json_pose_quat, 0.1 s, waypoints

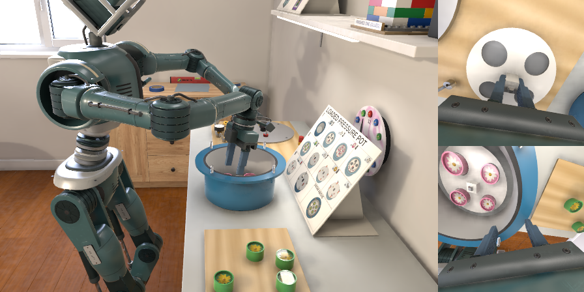R 471 -112 157, -17 -11 -98, 57 -82 0, 58. L 459 310 37, -1 0 -100, 19 -98 -1, 24. Base. Camera 534 -1089 635, -10 91 -39, 99 12 1
{"right": {"position": [0.471, -0.112, 0.157], "rotation": [0.029, 0.948, 0.300, -0.098], "gripper": 0.058}, "left": {"position": [0.459, 0.310, 0.037], "rotation": [0.002, -0.995, -0.097, 0.003], "gripper": 0.024}, "base": [0.000, 0.000, 0.000]}

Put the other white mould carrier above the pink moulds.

{"right": {"position": [0.504, -0.209, 0.141], "rotation": [0.016, 0.964, 0.259, -0.058]}, "left": {"position": [0.459, 0.310, 0.038], "rotation": [0.005, -0.995, -0.099, 0.002], "gripper": 0.000}}
